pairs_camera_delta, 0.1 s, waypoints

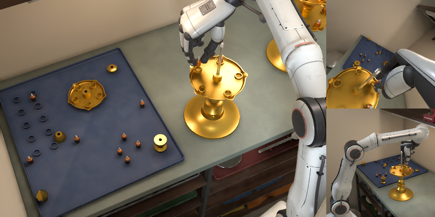R 97 -139 1247, -4 62 78, -96 19 -19, 3, tips 21 47 177, 23 79 178, 9 65 89, -14 61 80, -31 60 72. Base. Camera 1182, -1 -57 -82

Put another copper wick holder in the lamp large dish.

position x=+4 y=+11 z=+5 rotation rx=+0.1 ry=-0.1 rz=-0.6 grip=-3 thumb thumb_x=+1 thumb_y=+12 thumb_z=-4 index index_x=+2 index_y=-12 index_z=-4 middle middle_x=+0 middle_y=+0 middle_z=+0 ring ring_x=+0 ring_y=+0 ring_z=+0 little little_x=+1 little_y=-1 little_z=+0 | base forward=+0 left=+0 turn_left=+0.0
